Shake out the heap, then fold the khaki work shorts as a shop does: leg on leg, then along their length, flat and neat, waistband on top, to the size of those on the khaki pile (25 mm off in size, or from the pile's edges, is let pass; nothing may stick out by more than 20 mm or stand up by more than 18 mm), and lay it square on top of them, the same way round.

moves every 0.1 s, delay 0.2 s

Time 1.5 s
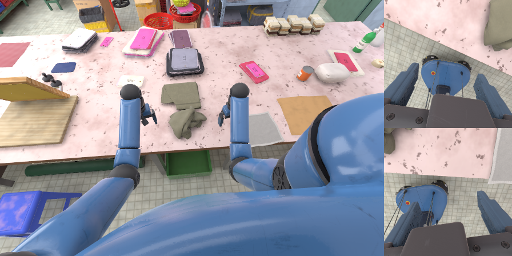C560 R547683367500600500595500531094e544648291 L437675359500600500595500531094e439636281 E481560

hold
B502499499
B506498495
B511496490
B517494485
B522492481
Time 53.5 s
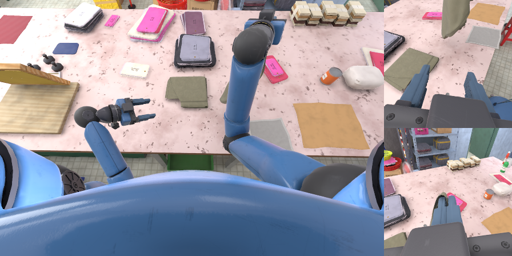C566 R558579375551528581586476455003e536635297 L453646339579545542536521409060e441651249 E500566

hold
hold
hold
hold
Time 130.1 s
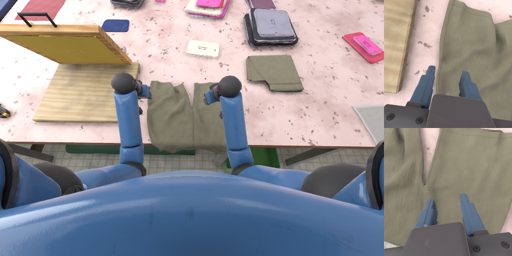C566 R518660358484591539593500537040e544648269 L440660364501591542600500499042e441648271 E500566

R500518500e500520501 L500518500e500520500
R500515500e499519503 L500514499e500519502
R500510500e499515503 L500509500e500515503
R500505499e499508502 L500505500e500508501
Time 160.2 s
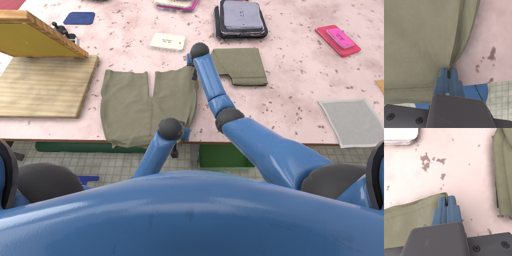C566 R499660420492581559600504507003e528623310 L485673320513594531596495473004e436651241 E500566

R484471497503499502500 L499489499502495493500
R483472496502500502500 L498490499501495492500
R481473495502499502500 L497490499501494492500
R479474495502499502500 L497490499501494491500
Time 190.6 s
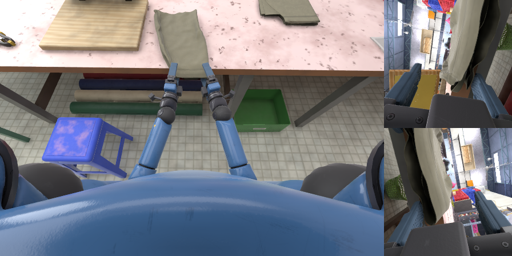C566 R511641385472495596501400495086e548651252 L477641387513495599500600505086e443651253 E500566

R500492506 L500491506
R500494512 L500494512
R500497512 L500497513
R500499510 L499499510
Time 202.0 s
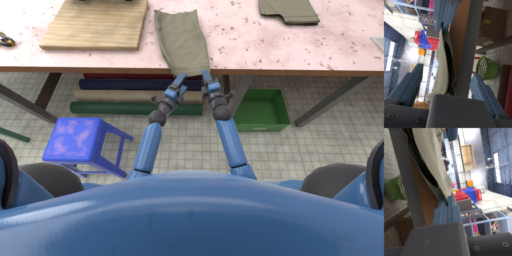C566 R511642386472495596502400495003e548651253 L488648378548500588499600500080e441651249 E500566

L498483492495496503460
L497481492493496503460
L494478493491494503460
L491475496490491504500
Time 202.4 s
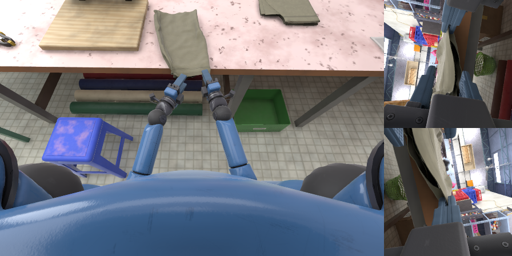C566 R511642386472495596502400495003e548651253 L487642375543508590496600493040e441651246 E500566

L489474500490490504500
L486475505490489502500
L485477509491489502500
L485479512491489502500
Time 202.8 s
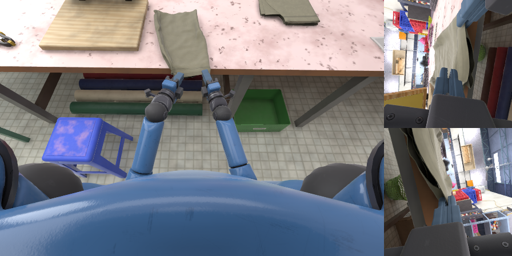C566 R511642386472495596502400495003e548651253 L483631374530524592492597477000e443651253 E500566

L485483515490489502500
L485486517490489502500
L485490519492489502500
L485493522493490501500
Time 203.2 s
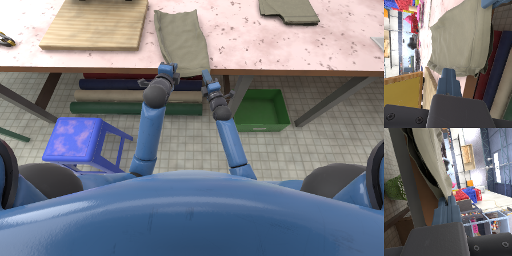C566 R511642386472495596502400495003e548651253 L476623380514538591495593462000e448649268 E500566

L484495527493490500500
L483496531494490500500
L482497536494490500500
L482497540494490500500
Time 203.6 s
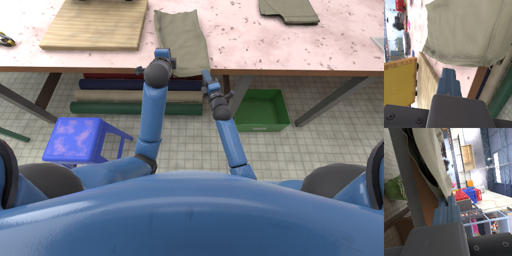C566 R511642386472495596501400495003e548651253 L469620391499548588501588452000e452643284 E500566

L484497539495491500500
L486498534496493500500
L490499526497495499500
L494499518498496500500
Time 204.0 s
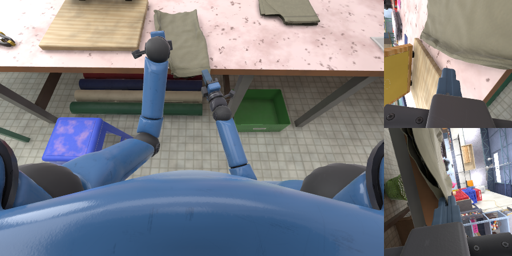C566 R511642386472495596502400495003e548651253 L462619408487555582508583445000e454634300 E500566

L497500509
hold
hold
L500499499
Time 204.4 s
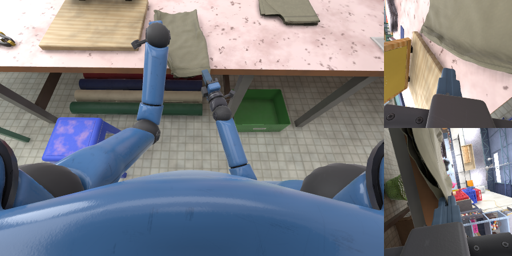C566 R511642386472495596502400495003e548651253 L460619415483557580511582444000e454631304 E500566

R500500499
R500500498 B502500500
R500499496 L500500500 B503500500
R500499495 B505500500
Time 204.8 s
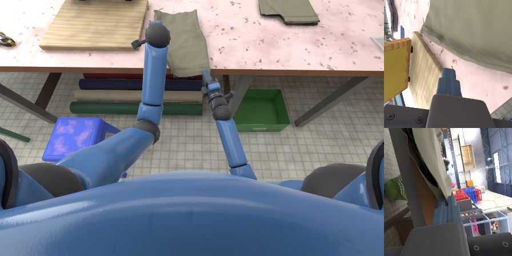C566 R511642386472495596501400495003e548651253 L460619415483557580511582444000e455631304 E500566

R500500494 B507500500
R500500492 B508500500
R500501490 B509500500
R500500489 B510500500
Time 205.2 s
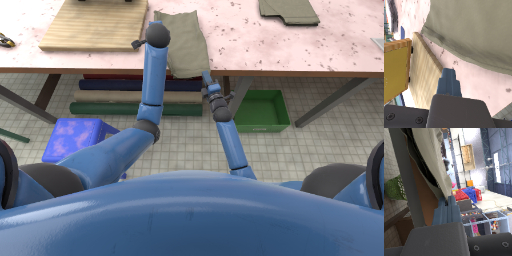C566 R511642384472495596501400495003e549651250 L460619415483557580511582444000e454631305 E500566

R500499488 B512500500
R500500487 B513500500
R500500487 B514500500
R500500486 B514500500
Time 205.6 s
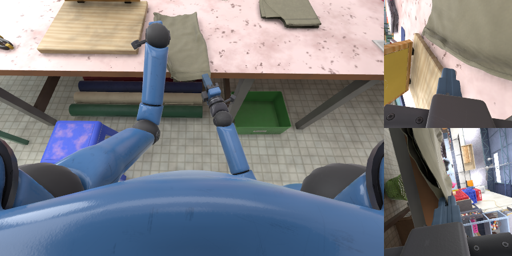C566 R511642378472495596501400495003e550651246 L460619415483557580511582444000e454631305 E500566

R500499485 B515500500
R500499484 B515500500
R500500484 B516500500
R500500483 B516500500
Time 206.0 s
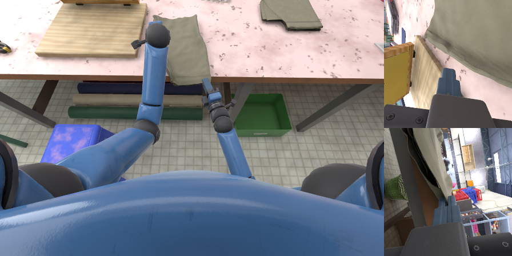C566 R511642372472495596501400495003e552651240 L460619415483557580511582444000e454631305 E500566

R500500483 B516500500
R500499484 B516500500
R500500484 B516500500
R500500485 B515500500
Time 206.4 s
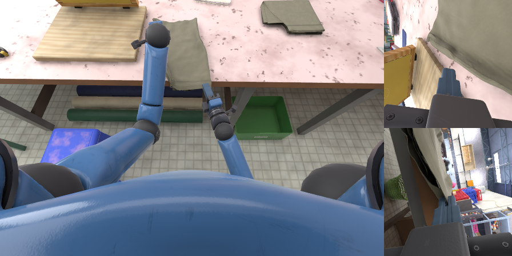C566 R511642364472495596501400495003e555650233 L460619415483557580511582444000e454631305 E500566

R500500486 B515500500
R500499486 B514500500
R500499487 B513500500
R500500488 B512500500
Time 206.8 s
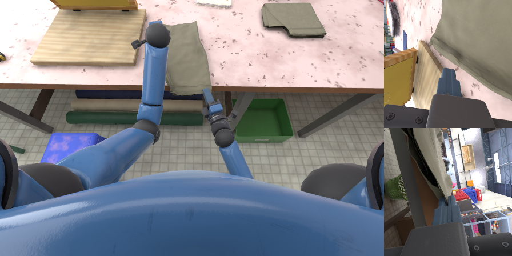C566 R511642358472495596501400495003e557648228 L460619415483557580511582444000e454631305 E500566

R500499489 B511500500
R500500490 B509500500
R500500491 B508500500
R500499493 B507500500
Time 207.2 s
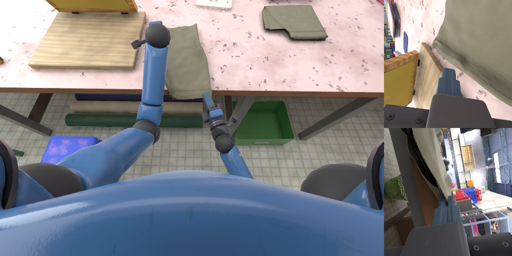C566 R511642353472495596501400495003e560647223 L460619415483557580511582444000e454631304 E500566

R500499495 B506500500
R500500496 B504500500
hold
R500499499
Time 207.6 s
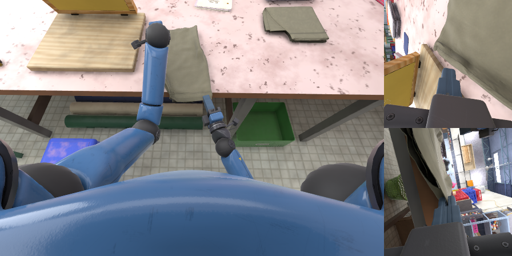C566 R511642350472495596501400495003e561646221 L460619415483557580511582444000e454631304 E500566

hold
hold
R500500500
hold
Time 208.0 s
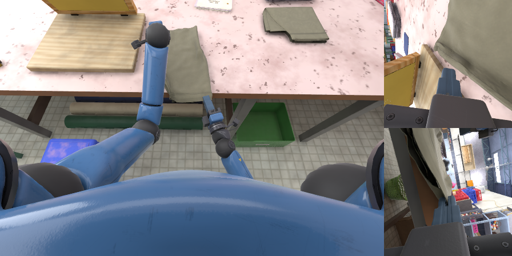C566 R511642350472495596502400495003e562646221 L460619415483557580511582444000e454631304 E500566

hold
L500499505
L500500511499500500500
L500501518498500499500
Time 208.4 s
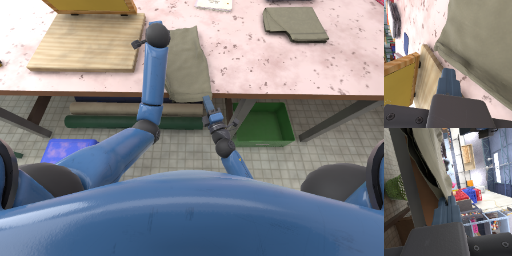C566 R511642350472495596501400495003e562646221 L460619415483557580511582444000e455631305 E500566

L501501523498500499500
L501502527498500499500
L500504528498500499500
L500506527497500499500
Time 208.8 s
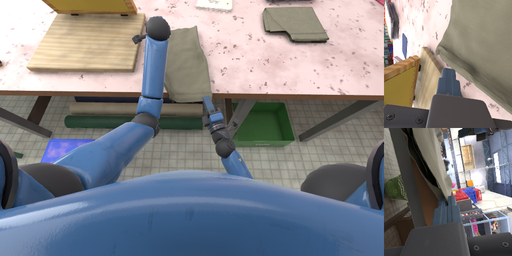C566 R511642350472495596501400495003e562646221 L460619424484560579512580441000e455624312 E500566

L500507526
L500508523498501499500
L500509521497501499500
L499510519
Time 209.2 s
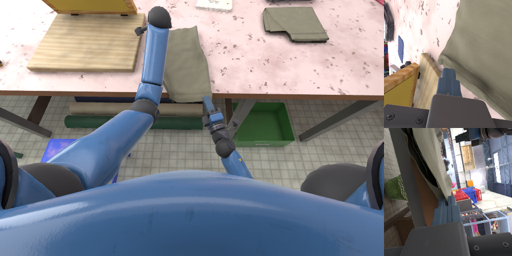C566 R511642350472495596501400495003e562646221 L460623436484563576512578438000e455615319 E500566

L499513516498500500500
L499521515
L499527514
L499527511
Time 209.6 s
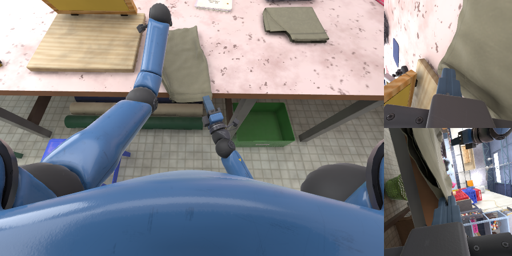C566 R511642350472495596501400495003e562646221 L460628444485566574513575435000e455608325 E500566

L498523507
L491515502
L483507497
L476503493
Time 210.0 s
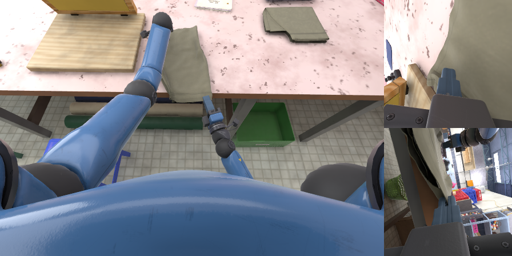C566 R511642350472495596501400495003e562646221 L459639448485566574512575435000e454606326 E500566

L472502491
L475502491
L481501491
L486500492
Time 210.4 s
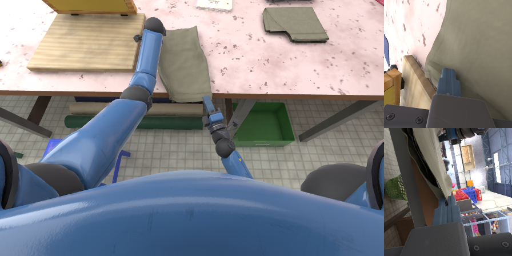C566 R511642350472495596501400495003e562646221 L448641446485566574513575436000e448612323 E500566

L490500494
hold
L499500499
hold
